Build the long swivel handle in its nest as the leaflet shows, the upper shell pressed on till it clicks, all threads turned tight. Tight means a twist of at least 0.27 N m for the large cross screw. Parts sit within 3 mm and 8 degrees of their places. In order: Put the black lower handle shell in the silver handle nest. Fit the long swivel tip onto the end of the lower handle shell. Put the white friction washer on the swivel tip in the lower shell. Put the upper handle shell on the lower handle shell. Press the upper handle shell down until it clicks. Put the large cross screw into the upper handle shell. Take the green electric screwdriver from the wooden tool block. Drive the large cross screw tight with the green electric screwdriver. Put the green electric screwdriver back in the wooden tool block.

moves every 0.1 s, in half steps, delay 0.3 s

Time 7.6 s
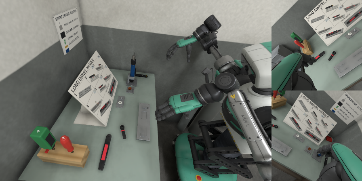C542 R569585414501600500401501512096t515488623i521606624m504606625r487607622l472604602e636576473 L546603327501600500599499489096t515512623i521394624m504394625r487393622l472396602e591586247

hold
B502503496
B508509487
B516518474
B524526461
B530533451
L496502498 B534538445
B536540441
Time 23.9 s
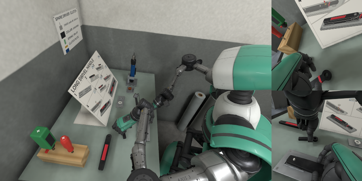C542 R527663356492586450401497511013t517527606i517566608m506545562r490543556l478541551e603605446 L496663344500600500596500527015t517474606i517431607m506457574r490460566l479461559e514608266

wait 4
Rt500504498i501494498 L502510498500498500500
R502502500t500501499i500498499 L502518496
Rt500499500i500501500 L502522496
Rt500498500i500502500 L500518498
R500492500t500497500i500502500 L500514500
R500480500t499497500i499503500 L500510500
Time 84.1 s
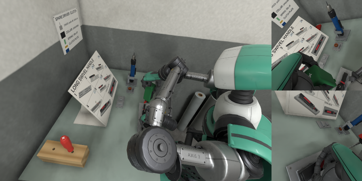C542 R527661346499600501449499586000t518542603i520554604m507545566r490542558l478541553e568601403 L529612376500600500577500436035t516478624i523428625m507428625r490457556l478458551e514577282

R502512498m500499501r500500501l501500501
hold
R500514498 L498514500
Rt500498502m500500501 L498514500498502500500
Rr500500501 L498512498
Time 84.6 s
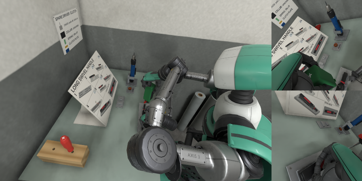C542 R527661346499600500448499586000t518541604i519554604m507544567r490542559l478541554e568601403 L529612376500600499577499436035t516478624i523428625m507428625r490457556l478458551e514577282

Rm500500501l500499501
Rt500497502m500500501
Rm500500502r500499501 L498514500500502498500
Ri499502503l500500501
L498512500498502500500
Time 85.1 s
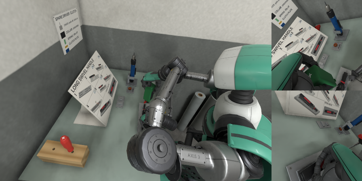C542 R526661346499600501448499586000t518541604i519554605m507543568r490542561l479540555e568601403 L529612376500600499576500435035t516478624i523428625m507428625r490457556l478458551e514577282

L498512500
Rt500498501i499501502
Rm500500499l501500499
Ri500501502r500501499 L498514500498502498500
Rt500500501i500500502m500500498r500501498
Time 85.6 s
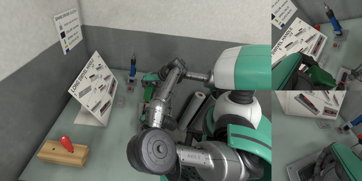C542 R526661346499600500448499586000t518541604i519554605m507543570r490541562l478540556e568601403 L529612376500600499575500434035t516478624i523428625m507428625r490457556l478458551e514578281

Ri500499502m500500497r500501498l500501498
Rt500501501r500500497 L498512498500502500500
Rm500500497r500501497l500501498 Lt499451477m499523491
R498502500500500500500m500501498l500501498 L498500500500500500500t493451477m499519492
Lt488451477
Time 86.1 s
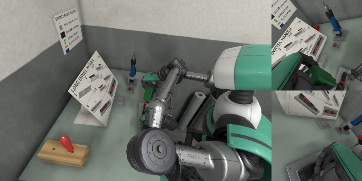C542 R527661346499600501449499586000t518541604i520554604m507543567r490542560l479540554e568601403 L529613376500600499575499434034t523479624i522428625m506431625r490457556l478458551e514578281

Rm500501499 Lt484452477i501529491m500516493
Lt483452476i502529490
L500500500
R500504500
R500506500t500499500i499501501m500500501 L502500502500494498500t480456480i500525493m501513494
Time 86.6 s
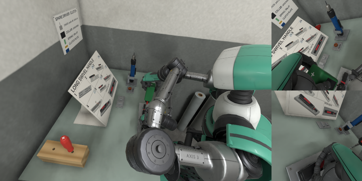C542 R526661346499600501449499586000t518541605i519553606m507545564r490542557l478542552e568601403 L529613376500600500576500435031t532477624i519427625m504435624r490457556l478458551e514578281

R500508500m500499502r500499502l501499501e502516500 L502500500500474498500t479459482i501523493m501511495
R500510500t500498501i499502502m500499503r500499503l501499502e502518500 L500500500498456498500t479461484i501522494m501511495
Rm499499504r500499503l500499503 L500502502498444498500t480463485i501521495m501512495e511472549
Rm499500504r500499503l500499503 L500502500500442498500t483464486i500520495e520458546
Ri499503502 L500502498500444498500t486465487i499519496e529444537
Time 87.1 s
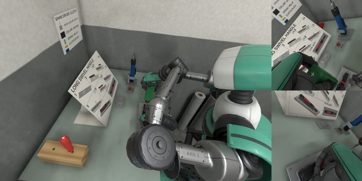C542 R526661346498600501449499586000t518540604i519553605m507544565r490542558l479541553e568602403 L529612375500600500586500449034t526478624i523426626m505432625r490457556l478458551e515575286

Rm500500502r500500502l500500502 L500502498498456498500t489467488i498517496e530446527
Rt500498502m500500502 L500500500498470498500t494467488i498514496e524460518
Rm500500502r500500502 L498500500500484498500t499467489i498512497e515476509
Rl501499501 L498500500500494498500t502467489
Rm500500501 Lt504467490
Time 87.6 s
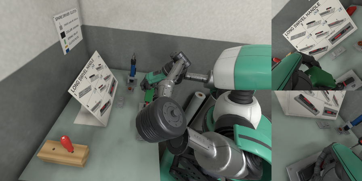C542 R526661346498600501449499586000t518540604i519553605m506543570r491541562l479540556e568603403 L529613376501600499600499494035t508479624i526430625m507428625r490457556l478458551e520564295

Rm500500501
Lt506467489
Le502496498
L500500498500498498500t507467490e508488499
L500500500500496498500e510484499
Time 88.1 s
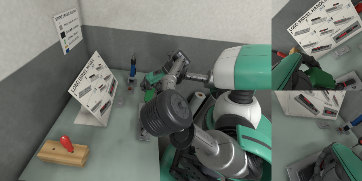C542 R526661346498600501449499586000t518541604i519553605m506543572r491541564l479539558e568603403 L529613376501600500600499502035t506479624i526431625m507428625r490457556l478458551e522561297

L500500500498496498500t508467490i498512497e510486503
Rl500500501 Lt509467490e506492503
L500500500500498498500
Lt508466489i497513497
hold
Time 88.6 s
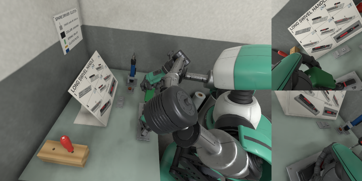C542 R526661346498600501449499586000t518541604i519554605m506543572r491541564l479539558e568603403 L529613376501600499600499504036t509480624i526431625m508428625r490457556l478458551e524558296

Lt508466489
L498498500
L498496500
L500494500
L500490500
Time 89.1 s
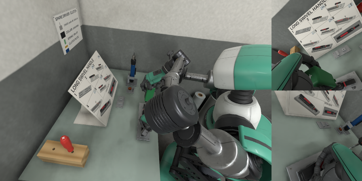C542 R526661346498600501449499586000t518541604i519554605m506543572r491541564l479539559e568603403 L529613376501600500600499505036t514480625i525429626m507428625r490457556l478458551e525558297

L500490500i498515496
hold
hold
hold
hold
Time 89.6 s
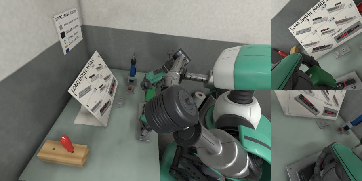C542 R526661346498600501449499586000t518541604i519554605m506543572r491541564l479539559e568603403 L529611376502600500600498505036t515480625i525429626m507429625r490457556l478458551e525557296

hold
L498500500
Lt505466488
hold
hold
R502494498 L498492500t504467489i498517495
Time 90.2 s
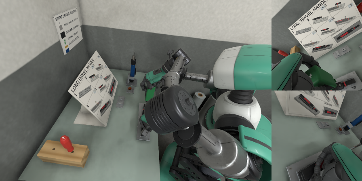C542 R526661346498600501449499586000t518541604i519554605m506543572r491541564l479539559e568603403 L529612376502600500600498505036t515480625i525429626m507429625r490457556l478458551e525557296

R505476492 L498482500
R509458485 L492468497
R514448477t500499501i500501501m500500502r499500502l500500501 L482458494
R514454477t500499500e496474484 L459456488500502500500e500492474
R509474487t500499500e497478490 L461472490
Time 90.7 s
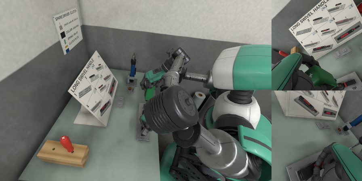C542 R527658345499600500449499586000t518539606i519556607m506543572r491541564l479539559e568602403 L528609376502600499600498505036t518479624i525428626m507429625r490457556l478458551e525557296

R502492496
hold
Lt501467489m499516495
hold
R500500498 L502496498
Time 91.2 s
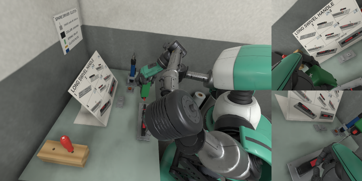C542 R529650341499600501448499586000t517538606i519557608m506543574r490541566l479539560e567597400 L521603374502600499600498504036t518479624i525428626m507429625r490457556l478458551e525556292

hold
R502496500 L496494500
R504488496 L482488494
R505484492e499484494 L459478488500502500500
Re500484498 L424464479
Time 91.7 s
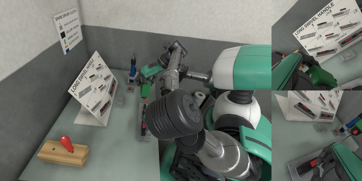C542 R529650341499600501448499586000t517538606i519557608m506543574r490541566l479539560e567597400 L521603374502600499600498504036t517479624i525428626m507428626r490457556l478458551e525556292

L398456472502504502500
L387458467502506502500
L387464461500506502500
L388470455500506502500e493514465
L388480447500506502500e495512465
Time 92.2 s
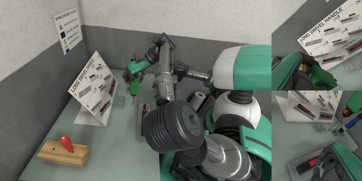C542 R529648340499600501448499586000t517538606i519557608m506543574r490541566l479539560e567595399 L500594368502600500600498501036t517479624i525428626m507428626r490457556l478458551e523559284

L391488439500506502500e493518463
L394492436500506502500e493522465
L396496434502506502500e493522469
L396498432502504502500e494518475
L400500428500504502500
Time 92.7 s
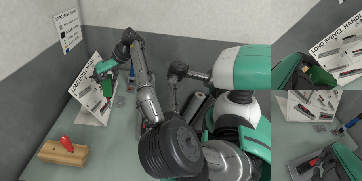C542 R529648340499600501448499586000t517538606i519557608m506543574r490541566l479539560e567595399 L470590354502600499600498495036t517479624i525428626m507428626r490457556l478458551e521563274

L405504423500506502500
L409508417500506502500
L414512413500504502500
L418514410500504502500e497516486
L426514413500504502500e499514490
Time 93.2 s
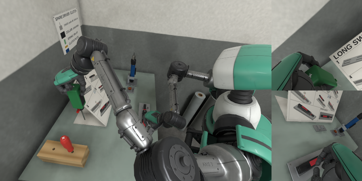C542 R529648340499600501448499586000t517538606i519557608m506543574r490541566l479539560e567595399 L443591334502600499599498490036t516479624i525428626m507428626r490457556l478458551e519569269

L437512422500504502500e498514496
L450516437e494516503
L468516461e498512500
L484516480e498506500
L495506493
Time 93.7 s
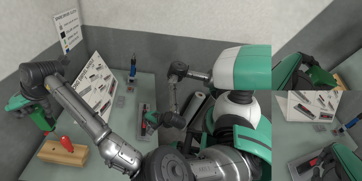C542 R529648340499600501448499586000t517538606i519557608m506543574r490541566l479539560e567595399 L426596314501600499599499486036t516479624i525428626m507428626r490457556l478458551e518573267

L500496498500500502500
hold
L502496500
hold
hold
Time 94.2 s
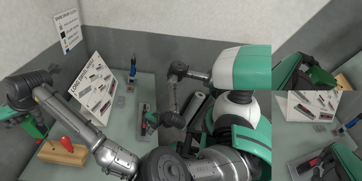C542 R529648340499600501448499586000t517538606i519557608m506543574r490541566l479539560e567595399 L422599309501600499599499486036t516479624i525428626m507428626r490457556l478458551e517575267

L504494502t504467489i497518495
hold
hold
hold
R506492503t500499500i500501500 L502502500500502500500
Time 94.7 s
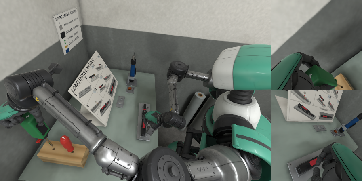C542 R529648340499600501448499586000t517538606i519557608m506543574r490541566l479539560e567595399 L422599310501600499599499486036t517479624i525428626m507428626r490457556l478458551e517575267

R509484507t500493500i499507500e503484508 L502508498
R513478509t499488500i498512499e505474513 L502512498498502502500
R517474512t499485501i498515500e507464513 L502510498
R519470514t499488502i498511500e510456517 L502512498
R519468516t499493500i499506500e513452515 L502514500
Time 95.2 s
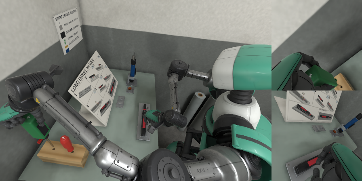C542 R530646341499600501448499586004t517533606i518561608m506543574r490541566l479539560e567594400 L422600309500600499599499485036t518479624i525428626m507429626r490457556l478458551e517575266

R519472514t500497499e513456513 L502518500
R515478509e509468507 L502522500t501467489
R511482507e508476505 L502532500
R507486507e508478505 L500540498
R506492503 L500544500
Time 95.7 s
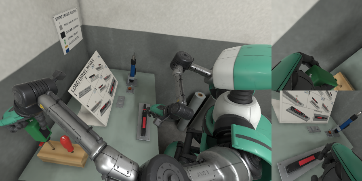C542 R535638345499600501448499586025t516519606i516574608m506543574r490541566l479539560e570581404 L423606309500600498599500485036t517479624i525428626m507429626r490457556l478458551e518578264

L502542500
L502532500
L502520500
L502510500
L502504500
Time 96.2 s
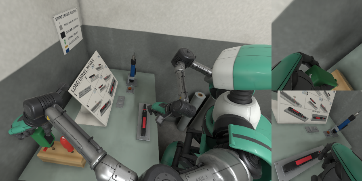C542 R536637346499600501448499586025t517519606i516575608m506543574r490541566l479539560e571579405 L422617309500600498599500485036t517479624i525428626m507428626r490457556l478458551e517581261

hold
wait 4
R502498500 L502496498
hold
hold
hold
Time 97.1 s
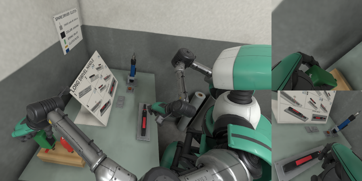C542 R536637346499600501448499586025t517519606i516575608m506543574r490541566l479539560e571579405 L422619309500600498599500485036t517479624i525428626m507428626r490457556l478458551e517583260

L502498500t501483496i499509498m499508497
Lt501500500i500501500m500501500
L502498500t500501500i500499500m500499500
Lt500501500i500498500m500498500
Lt500501500i500498500m500498500
Lt500501500i500497500m500497500
L500488500t499506500i500493500m500493500r500502503l500502502
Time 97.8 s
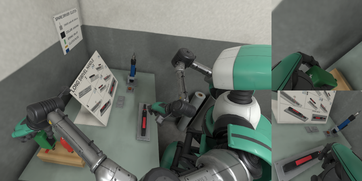C542 R536637346499600501448499586025t517519606i516575608m506543574r490541566l479539560e571579405 L422620309500600498599500485040t517482625i525427626m507428626r490457556l478458551e517583260

L500474498t499507499i499493499m500492499r500503504l501502503
L502452500m499495499r500500505l501502506
L502432500t499502500i499498500r500501504
L502420500t499500500r500500502
L502424498r500500502l500500502e502466526
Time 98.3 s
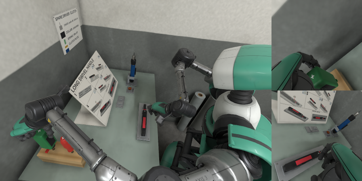C542 R536637346499600501448499586025t517519606i516575608m506543574r490541566l479539560e571579405 L422616309500600498599500485054t516488624i524419625m507419626r490459559l479460554e517581261

L502450500r500500502l500500502
L502480500
Lr500500502
Lr500500502
hold
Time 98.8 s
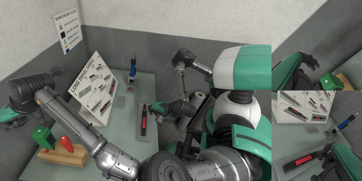C542 R537637346499600501448499586025t517519606i516575608m506543574r490541566l479539560e571578405 L423600309500600498599500485056t515489624i524418626m506418625r490459564l479461558e518575265

hold
hold
hold
hold
hold
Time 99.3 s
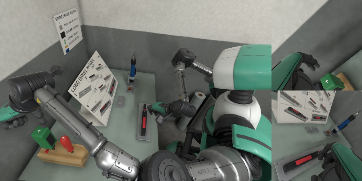C542 R537637346499600501448499586025t517519606i516575608m506543574r490541566l479539560e571578405 L423600309500600498599500485056t515489624i524418626m506418625r490459566l479461559e518575266

hold
hold
hold
hold
hold
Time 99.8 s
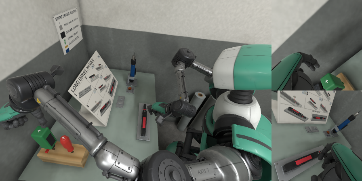C542 R537637346499600501448499586025t517519606i516575608m506543574r490541566l479539560e571578405 L423600309500600498599500485056t515489624i524418626m506418625r490459566l479461559e518575266

done
